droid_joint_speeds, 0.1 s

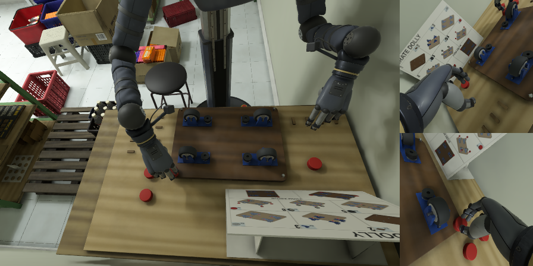R joints 7 36 -4 95 45 -63 -12, 528 -353 918, 0 0 -100, 96 29 0, 16, tips 15 31 125, 24 62 126, 6 62 125, -10 40 67, -21 39 60. L joints 20 12 -13 105 33 -87 -21, 526 129 993, 0 0 -100, -73 69 0, 46, tips 16 -16 124, 24 -77 126, 6 -78 126, -10 -40 66, -21 -39 60. Torso joints 842. Camera 801 -253 1548, -51 4 -86, 25 96 -11

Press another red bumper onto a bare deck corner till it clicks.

[0.15, 0.03, 0.13, -0.15, -0.15, -0.08, 0.28, 0.56, 0.000, -0.080, 0.000, 0.000, 0.080, 0.000, 0.000, 0.080, 0.000, 0.000, 0.000, 0.000, 0.000, 0.000, 0.000, 0.01, -0.01, -0.01, -0.01, -0.01, 0.00, 0.00, 0.52, 0.000, 0.000, 0.000, 0.000, 0.000, 0.000, 0.000, 0.000, 0.000, 0.000, 0.000, 0.000, 0.000, 0.000, 0.000, 0.000]
